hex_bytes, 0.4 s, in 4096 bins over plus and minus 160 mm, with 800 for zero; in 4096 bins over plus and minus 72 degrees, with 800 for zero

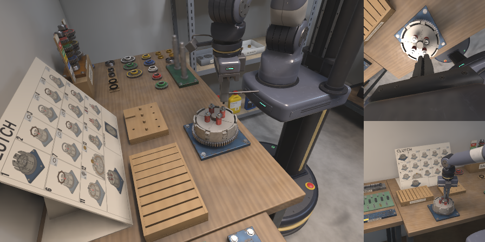R 89 322 498, -1 100 0, 0 0 100, 4. Base. Camera 1344, -5 63 78, 100 8 0

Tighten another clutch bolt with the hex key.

8008028158097FA243FF3800800800
